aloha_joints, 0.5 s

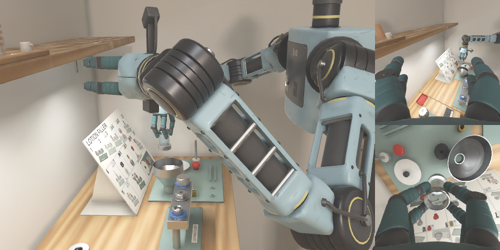R joints 50 53 -50 88 67 -94 -48, 510 -334 207, 1 0 -100, 29 96 0, 21, tips 19 -19 130, 19 18 131, -19 18 130, -19 -19 130. L joints 17 41 31 108 -67 86 -134, 461 309 533, 48 -87 -10, -88 -48 -9, 112, tips 19 66 131, 19 -66 131, -19 -66 131, -19 66 131. Torso joints 829. Base. Camera 323 864 619, 8 -95 -30, -100 -7 -3
[0.303, 0.720, 0.540, 1.877, -1.171, 1.498, -2.338, 1.00, 0.019, 0.066, 0.131, 0.019, -0.066, 0.131, -0.019, -0.066, 0.131, -0.019, 0.066, 0.131, 0.870, 0.931, -0.872, 1.541, 1.168, -1.645, -0.832, 0.18, 0.019, -0.019, 0.130, 0.019, 0.018, 0.131, -0.019, 0.018, 0.130, -0.019, -0.019, 0.130, 0.829, 0.000, 0.000, 0.000]

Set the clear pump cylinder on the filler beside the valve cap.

[0.303, 0.721, 0.540, 1.877, -1.171, 1.499, -2.338, 1.00, 0.019, 0.066, 0.131, 0.019, -0.066, 0.131, -0.019, -0.066, 0.131, -0.019, 0.066, 0.131, 1.000, 0.887, -0.925, 1.730, 1.247, -1.794, -1.559, 0.05, 0.019, -0.010, 0.127, 0.019, 0.003, 0.125, -0.019, 0.004, 0.125, -0.019, -0.005, 0.125, 0.829, 0.000, 0.000, 0.000]
